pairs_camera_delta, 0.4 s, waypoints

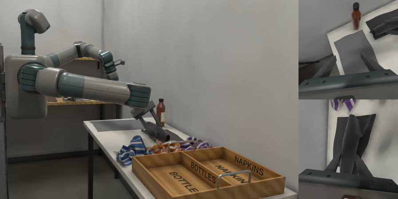R 33 166 1585, 47 81 33, -80 56 -23, 56. L -168 -23 1792, 36 88 31, 15 27 -95, 100. Base. Camera 445, 4 -99 -16

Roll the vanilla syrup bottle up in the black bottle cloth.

R: position x=-27 y=+3 z=-10 rotation rx=-0.1 ry=+0.0 rz=+0.2 grip=-4 | L: position x=+0 y=+0 z=+0 | base forward=+0 left=+0 turn_left=+0.0
